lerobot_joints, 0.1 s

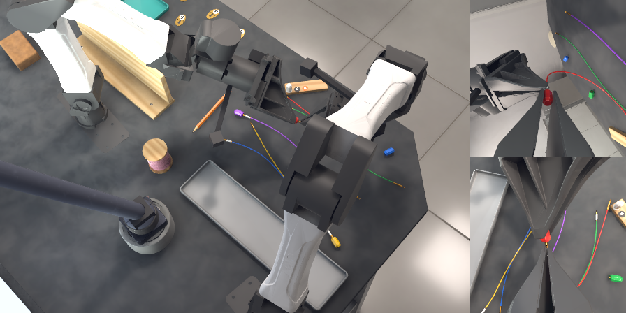R joints 17 27 85 80 56 71, 342 -77 120, -33 48 -81, 84 55 -2, 2. L joints 43 0 140 -29 77 60, 322 -51 120, 51 -79 -34, 20 49 -85, 11. Camera -44 -473 1073, 22 40 -89, 77 -64 -9
{"right_j1.pos": 17.3, "right_j2.pos": 27.1, "right_j3.pos": 84.6, "right_j4.pos": 80.4, "right_j5.pos": 56.4, "right_j6.pos": 70.7, "right_grip.pos": 3, "left_j1.pos": 43.4, "left_j2.pos": -0.4, "left_j3.pos": 140.1, "left_j4.pos": -29.4, "left_j5.pos": 77.3, "left_j6.pos": 59.7, "left_grip.pos": 15}

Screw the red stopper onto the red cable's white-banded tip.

{"right_j1.pos": 17.3, "right_j2.pos": 27.1, "right_j3.pos": 84.6, "right_j4.pos": 80.4, "right_j5.pos": 56.4, "right_j6.pos": 70.7, "right_grip.pos": 0, "left_j1.pos": 45.9, "left_j2.pos": -1.9, "left_j3.pos": 138.3, "left_j4.pos": -26.5, "left_j5.pos": 79.9, "left_j6.pos": 36.0, "left_grip.pos": 12}
